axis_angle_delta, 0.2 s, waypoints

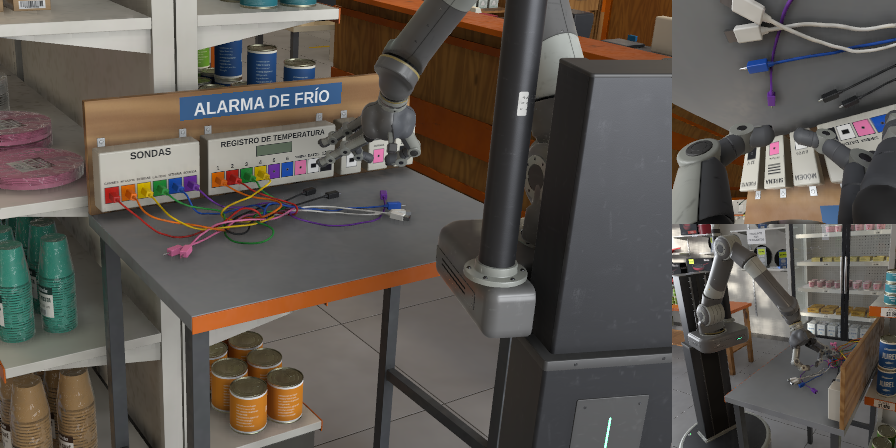R 671 143 96, 50 -2 -86, 16 98 7, 22, tips 0 -24 158, 30 125 157, 0 22 160, -30 123 159. Camera -1175 636 687, 91 -20 -36, -20 -98 4

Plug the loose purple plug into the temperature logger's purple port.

position: 0.0 -1.5 -0.4; rotation: -0.61 0.08 -0.79 2.9; gripper: 2.3; thumb: 0.0 0.0 0.0; index: 0.0 0.0 0.1; middle: 0.0 0.1 0.0; ring: 0.0 0.2 -0.2
